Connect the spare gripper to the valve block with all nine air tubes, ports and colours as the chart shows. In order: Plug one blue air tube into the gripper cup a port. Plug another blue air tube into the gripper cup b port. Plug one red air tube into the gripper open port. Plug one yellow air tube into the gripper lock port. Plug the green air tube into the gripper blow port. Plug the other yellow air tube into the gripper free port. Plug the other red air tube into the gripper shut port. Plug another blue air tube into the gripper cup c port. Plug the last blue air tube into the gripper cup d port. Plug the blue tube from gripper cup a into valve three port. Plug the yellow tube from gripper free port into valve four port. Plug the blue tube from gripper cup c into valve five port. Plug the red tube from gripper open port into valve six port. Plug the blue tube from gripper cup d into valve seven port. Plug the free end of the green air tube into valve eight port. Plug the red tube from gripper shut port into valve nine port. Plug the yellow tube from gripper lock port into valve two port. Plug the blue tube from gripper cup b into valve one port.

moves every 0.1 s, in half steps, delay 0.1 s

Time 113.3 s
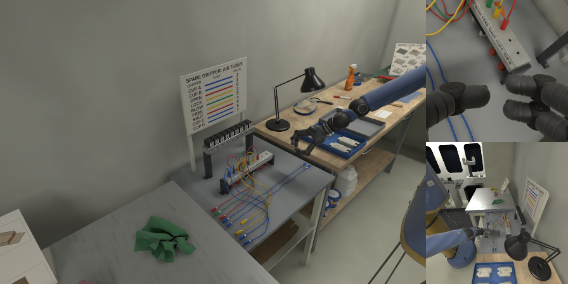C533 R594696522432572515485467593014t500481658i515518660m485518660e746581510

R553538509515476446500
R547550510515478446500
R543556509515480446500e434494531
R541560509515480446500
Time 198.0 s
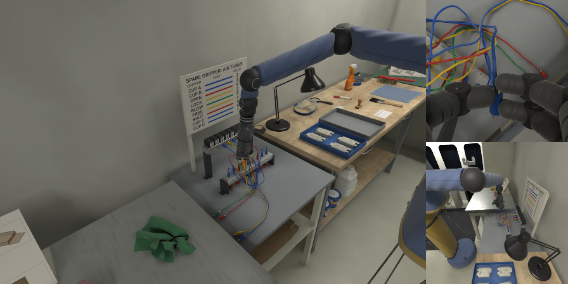C533 R521673488490599493469490406001t500486659i515507661m485513660e626559518

R536506613492542501500
R538508614494542501500
R537502616494542501500
R536504613494540499500
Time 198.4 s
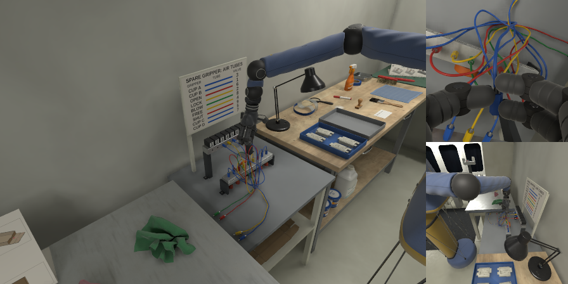C533 R528674514487599490440484421001t500486659i515507661m485513661e641563523

R534510611494538499500e566510515
R525520595494532501500
R510534575496524501500
R498544550500514500500
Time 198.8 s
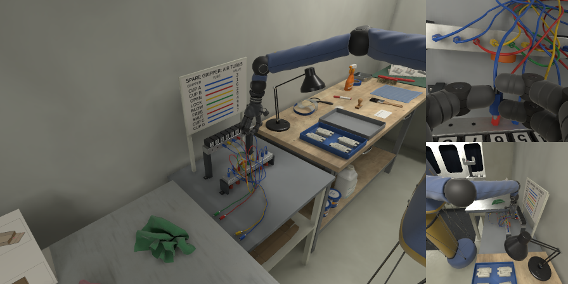C533 R533678536485598488423480439001t500486659i515507661m485513661e647566525

R489548531
R485544518
R488538510
R491524505
